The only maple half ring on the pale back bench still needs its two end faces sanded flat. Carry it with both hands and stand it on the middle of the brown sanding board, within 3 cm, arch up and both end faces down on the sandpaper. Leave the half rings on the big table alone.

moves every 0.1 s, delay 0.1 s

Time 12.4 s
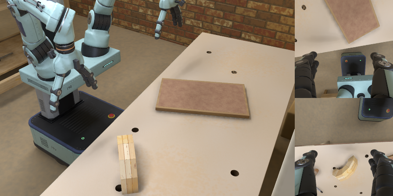C535 R434657483500600500558500581152t500408677i515590678m485590678e380595553 L525651613500600500442500419152t500592677i515409678m485409678e471586684

hold
R505498501499501499500t500504500i500497500m500497500 L502501498499502499500t500496500i500504500m500504500
R513495501499504498500t500507500i500493500m500493500 L505504495498505498500t500493500i500508500m500508500
R523492502498507496500t500510500i500490500m500490500 L508508488497508496500t500490500i500510500m500510500
R531490502496509495500t500510500i500489500m500489500 L510513478495512493500t500489500i500510500m500510500
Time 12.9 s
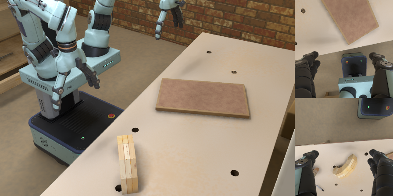C535 R437655483502600499562500579149t500414677i515585679m485585679e380595554 L526652611502600498438500422149t500587677i515415678m485415678e471586684

R533489501495510494500t500509500i500489500m500489500 L507516468492514492500t500490500i500510500m500510500
R532489500495511494500t500508500i500489500m500489500 L503518459490515491500t500492500i500511500m500511500
R528491499495511494500t500506499i500490499m500490499 L498518453490514491500t500494500i500511500m500511500
R524493498495510495500t500506499i500490499m500490499 L493518451490512492500t500495500i500511500m500511500
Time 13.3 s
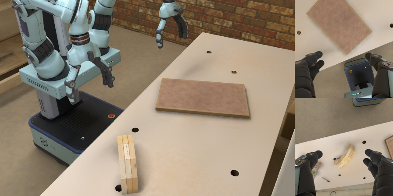C535 R451651484509599491573499568124t500425677i515571679m485571679e385595555 L529659596512598486423500436124t500575677i515428678m485428678e472587682

R519495497495509495500t500506500i500489500m500489500 L490517452489511492500t500494500i500511500m500511500
R517497496495509495500t500507500i500495500m500495500 L489517452489510493500t500493500i500504500m500504500
R514498496495508496500t500508500i500495500m500495500 L487515452489509494500t500492500i500504500m500504500
R513500495495507497500t500506500i500499500m500499500 L485515452488508494500t500492500i500503500m500503500
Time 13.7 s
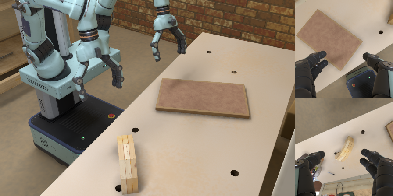C535 R460649482514597482582499557107t500432677i515561678m485561678e388595556 L525666575518594470414500449107t500568677i515438678m485438678e473589676

R512501495495507497500t500504501i500493500m500493500 L484515453488508494500t500497500i500506500m500506500
R510502494496507497500t500498500i500499500m500499500 L482515453488508494500t500503500i500501500m500501500
R509504494496507497500t500501500 L481515453488507494500t500501500
R509505493496507497500t500502500i500499500m500499500 L480515453488507495500t500499500i500501500m500501500
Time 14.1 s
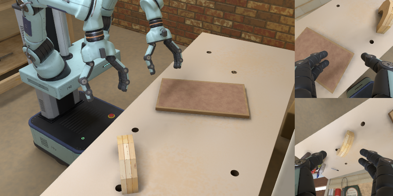C535 R465650479516595474588499548099t500436677i515557678m485557678e389595557 L518673555521586453409500459100t500564677i515442678m485442678e473591669

R509506493495507497500t500504500i500501500m500501500 L479514454487506495500t500488500i500508500m500508500
R509508492495506498500 L478515455487506495500t500497500i500499500m500499500
R508510492496506498500 L475514455487506496500i500498500m500498500
R509511491496506498500 L476514456486506496500
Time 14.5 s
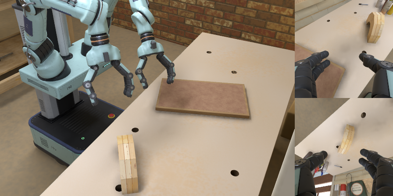C535 R468653476516593467592498539097t500439677i515558678m485558678e391595558 L509678535522575437405501468091t500558677i515444678m485444678e471595660

R509513491495507498500 L475514457485506496500
R509514491495507498500 L473514457485506496500
R509516490495506498500 L471514458485505496500
R509518489495506498500 L470514458485505496500
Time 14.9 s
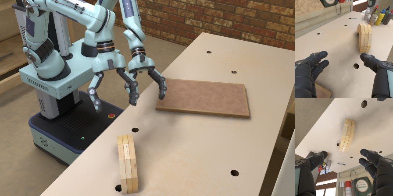C535 R472658471515590459595498530097t500439677i515558678m485558678e394596557 L498684516519559422403500476097t500561677i515441678m485441678e466600648

R509521488495507498500 L469514459484505496500e463521460
R510523487495507498500 L469514461483505496500e463525460
R510523488496506499500 L469512465484504497500e469527465
R509521490496505499500 L474510472486503498500e478526472
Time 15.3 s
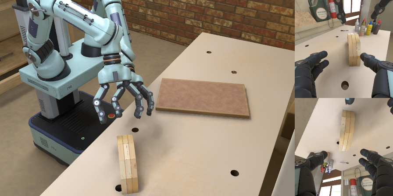C535 R476668466512587452598497520097t500439677i515558678m485558678e399599556 L484690499515540409401500483097t500561677i515441678m485441678e452608632

R507517492496504499500 L479508479488502498500
R505512494 L484505486491502498500
R503508497499501500500 L490503492495501499500
R501503499
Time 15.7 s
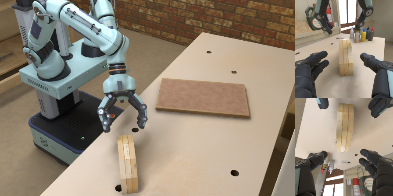C535 R479674462511585448599497516097t500439677i515558678m485558678e404603555 L476693491513525404401500487097t500561677i515441678m485441678e445618622

L499500499499500500500
L500500500
Ri500499500m500499500 Lt500499500
R500503499t500503500i500496500m500496500 L500503498t500496500i500503500m500503500
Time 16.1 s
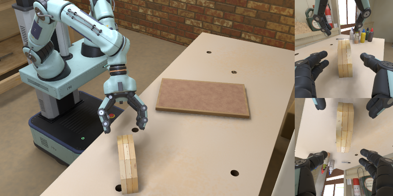C535 R479675462510585448599497515097t500439677i515558678m485558678e405603555 L476693490513524404401500487097t500561677i515441678m485441678e445619621

R501509499t500505500i500495500m500495500 L501508495t500495500i500504500m500504500
R501517498i500495500m500495500 L502515492i500504500m500504500
R501523497i500495500m500495500 L502520490i500505500m500505500
R500524496t500502500i500495500m500495500 L502521489i500505500m500505500
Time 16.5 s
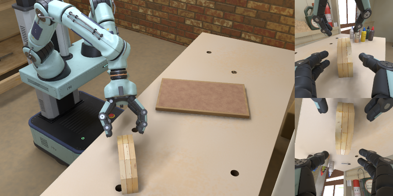C535 R480680461510585448599497515088t500443677i515554678m485554678e405604554 L476697487513524404401500487089t500556677i515445678m485445678e445622619

R500525496t500502500i500495500m500495500 L502522488t500498500i500505500m500505500e500522487
R500523497t500504500i500495500m500495500 L502520489i500505500m500505500e499521488
R501520497t500504500i500495500m500495500 L501517490t500496500i500505500m500505500
R500516498t500504500i500495500m500495500 L502514492i500505500m500505500
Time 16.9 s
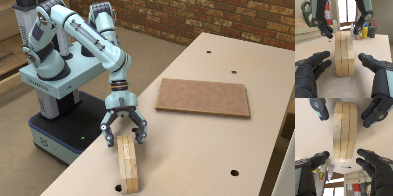C535 R480690460510585448599497515080t500446677i515548678m485548678e407607552 L477706482513524404401500487082t500555677i515450678m485450678e446631614

R500513499t500505500i500495500m500495500 L501511493t500496500i500505500m500505500
R500509499t500505500i500495500m500495500 L500508496t500496500i500505500m500505500
R501505499t500505500i500495500m500495500 L500505497t500496500i500505500m500505500
R500502499t500505500i500495500m500495500 Lt500495500i500505500m500505500
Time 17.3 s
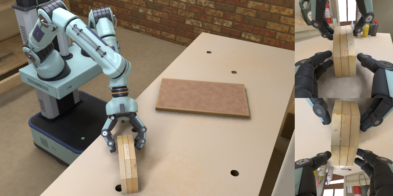C535 R480696459510585448599497515069t500452677i515543678m485543678e409609551 L477711480513524404401500487072t500550677i515456678m485456678e447637612

Rt500505500i500495500m500495500 Lt500495500i500505500m500505500
Rt500505500i500495500m500495500 Lt500495500i500505500m500505500
Rt500505500i500495500m500495500 L500500500t500495500i500506500m500506500
Rt500505500i500495500m500495500 L500500500t500494500i500506500m500506500
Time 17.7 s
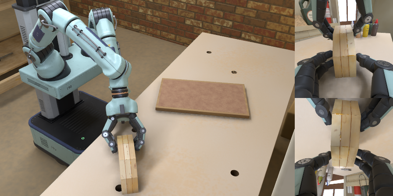C535 R480696459510585448599497515058t500457677i515537678m485537678e409609551 L477711479513524404401500487061t500545677i515461678m485461678e447638611

Rt500506500i500495500m500495500 Lt500494500i500506500m500506500
Rt500506499i500496499m500496499 Lt500494500i500501500m500501500
R500500500t500516496i500489497m500489497 Lt500493498i500505498m500505498
Rt500525493i500482495m500482495 Lt500484496i500513497m500513497
Rt500526492i500480495m500480495 Lt500475492i500520494m500520494
R500497501t500527492i500479495m500479495 L500497501t500474492i500521494m500521494
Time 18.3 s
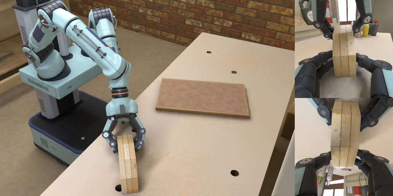C535 R480696459510585448599497515051t500461677i515535678m485535678e409609551 L477711479513524404401500487052t500540677i515465678m485465678e447638611

R500492501 L500493501t500473492i500522494m500522494
R501485501 L501485501t500474492
R502479502 L502480502
R502478504 L502480503
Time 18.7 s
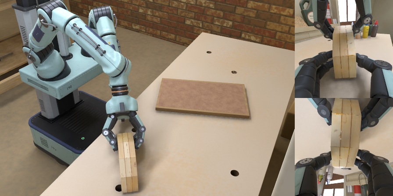C535 R480693459510585448599497515051t500461677i515535678m485535678e408609551 L477707480513524404401500487051t500539676i515466678m485466678e447636612

R503480505499500500500 L503482504e499488506
R503486504 L502488504
L501494502
R500497501
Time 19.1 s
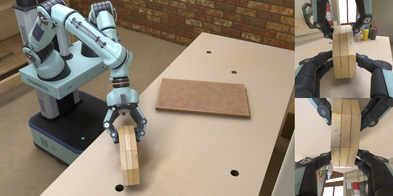C535 R481686461510584447599497515051t500461677i515535678m485535678e408607553 L478701481513524404401500486051t500539676i515466678m485466678e447630615

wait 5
R500497501
hold
hold
R500497502 L500499501
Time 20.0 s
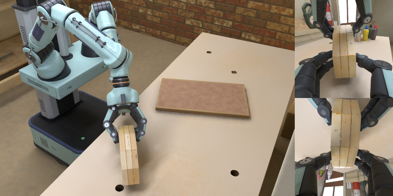C535 R481686461510584447599497515051t500461677i515534678m485534678e408607553 L478701481513524404401500486051t500539676i515466678m485466678e447630615

R504492507500498500500 L502494506500498500500
R509487513500495500500 L505489513500495500500
R516485523499492500500 L510487521500492500500
R521486531499491500500 L515489528500491500500
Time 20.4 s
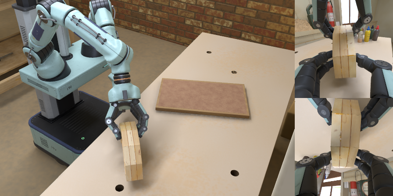C535 R484683464513584448598497520051t500461677i515535678m485535678e407606554 L480698485518524405402500482051t500539676i515466678m485466678e445627616

R527488538500490500500 L520490536500490499500e484478511
R531490542500490500500 L523492540500489499500e484478511
R532492544500490500500 L524494541500489500500e488481511
R533494545500489500500 L526496542500490500500e492483512
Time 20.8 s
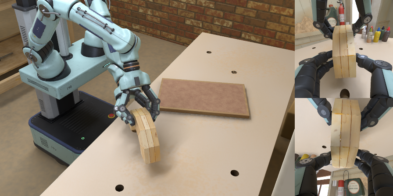C535 R496679480520584450594497534051t500461677i515534678m485534678e408601560 L489694500532524408406500467051t500539676i515466678m485466678e439618621

R533495545500489500500 L526497542500490500500e494485511
R533495545500490500500 L526497541500490500500e495486510
R533496545500491500500 L526498541500490500500
R533497545500490500500 L526499541500490499500
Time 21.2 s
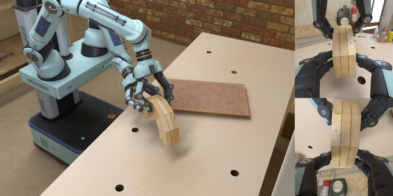C535 R511678500528584454588498548051t500461677i515534678m485534678e411600565 L501693518545524414411499454051t500539676i515466678m485466678e437610626

R533497544500490499500 L527499540500490499500
R533498544500490499500 L527500540500490500500e499493507
R533498544500490500500 L527500540500490500500e499494506
R532498545500490500500 L527501539500490499500e501495505
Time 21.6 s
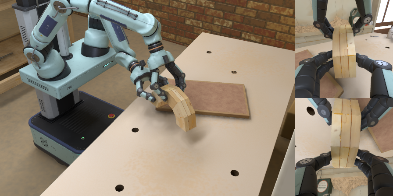C535 R526678519534585459580497560051t500461677i515534678m485534678e417601571 L513693535557524422419500441051t500539676i515466678m485466678e437606630

R533499544500490499500 L527501539500490499500e503495505
R533500544500490499500 L527502539500490500500e504496504
R533500544500490500500 L528502538500490500500e505497503
R533501544500490500500 L528503538500490500500e505499502
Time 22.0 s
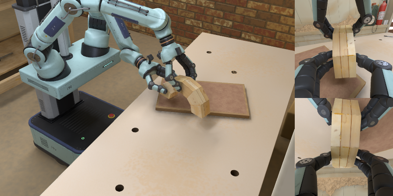C535 R540678538540585464570497571051t500461677i515534678m485534678e425604576 L526693552568524431429500430051t500539676i515466678m485466678e439604633

R533503544500490499500 L527505538500490500500
R532504543499489499500 L527506537500489499500
R528504538499490499500 L524506532500490499500
R523506532500491499500 L520508526500491500500
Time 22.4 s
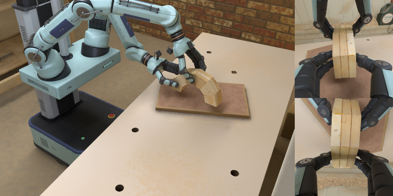C535 R555681556545584470558498581051t500461677i515535678m485534678e434611582 L538696568578524442440500420051t500539676i515466678m485466678e442604633

R518508524500492499500 L515510519500492500500e500510490
R513510517500494500500 L510512513501494499500
R508512511500496500500 L506514508501495499500
R504512506500497499500 L503514504500497500500
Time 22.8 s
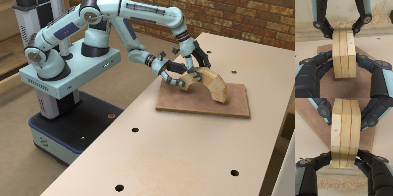C535 R562685566547585475550498587051t500461677i515534678m485534678e440616586 L544700576583524450449500414051t500539676i515466678m485466678e443607630

R501510502500498499500 L500512501
R499507501 L499509500
R499504501 L500506500
R499502500 L499504500
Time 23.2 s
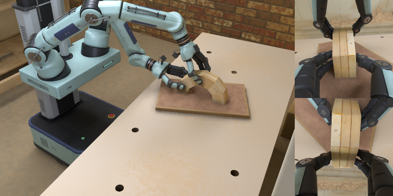C535 R563690567548584477548497588051t500461677i515534678m485534678e441618585 L545705577584524452451500413051t500539676i515466678m485466678e444611627

hold
R500499500
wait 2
R500500500500500501500t500514497i500489498m500489498 Lt500487497i500511498m500511498
R500499500501500501500t500501500i500499500m500499500 L500500500501500501500t500499500i500501500m500501500
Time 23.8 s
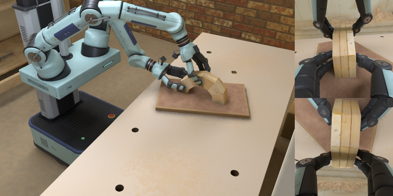C535 R563691567548584476548497588051t500461677i515534678m485534678e441618585 L545706577584524452451500413051t500539676i515466678m485466678e444612626

Rt500499500i500501500m500501500 Lt500501500i500499500m500499500
hold
R500500501t500500499i500501500m500501500 Lt500500499i500499500m500499500
R500500501i500501500m500501500 L499499501t500501500i500499500m500499500
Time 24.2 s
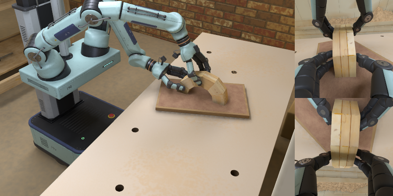C535 R563690567548585477548497588055t500458677i515536678m485536678e442618585 L545706577584525452451500413055t500542677i515464678m485464678e444612626

R499496501t500497500i500505500m500505500 L498495502t500504500i500495500m500495500
R498490501t500492500i500510500m500510500 L496491503t500508500i500490500m500490500
R497481502t500488500i500512500m500512500 L492484505t500511500i500488500m500488500
R496473502t500488500i500513500m500513500 L488476507t500512500i500487500m500487500e484480515
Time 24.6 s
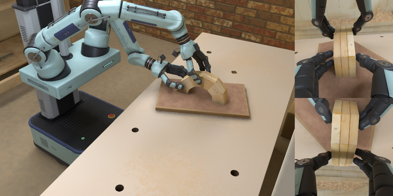C535 R562688567548585477548497588066t500453677i515542678m485542678e441618585 L543704578584525452451500413066t500547676i515458678m485458678e443610628

R494461503t500489500i500512500m500512500 L482465510t500511500i500488500m500488500
R493454504499500500500t500490500i500512500m500512500 L478459512t500511500i500488500m500488500
R493454505i500509500m500509500 L479461512499499499500t500507500
R494461504t500497500 L482467510t500503500
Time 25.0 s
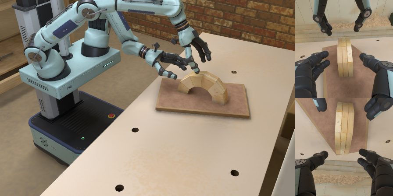C535 R560670569548584477547497588094t500440677i515556679m485556679e438613587 L535688582584525452450500413094t500560677i515443678m485443678e436598638

R496471501500500500500 L487475507
R497479501 L491482505
R499490501 L495491503
hold
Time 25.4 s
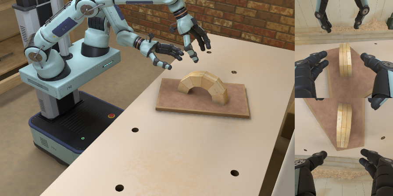C535 R558659569548584477547497588099t500438677i515560679m485559679e436610589 L530679585584524452451500413099t500562677i515441678m485441678e429590648

hold
R500500500
L500499499
hold
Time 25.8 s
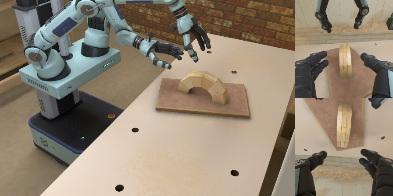C535 R558659569548584477548497588099t500438677i515560679m485560679e436610590 L530679585585524453451500413099t500562677i515441678m485441678e429590649

hold
hold
hold
hold
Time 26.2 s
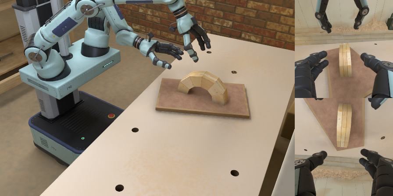C535 R558659569548584477548497588099t500438677i515560679m485560679e436610590 L530678585585524453451500413099t500562677i515441678m485441678e429590649

hold
hold
hold
hold
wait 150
done
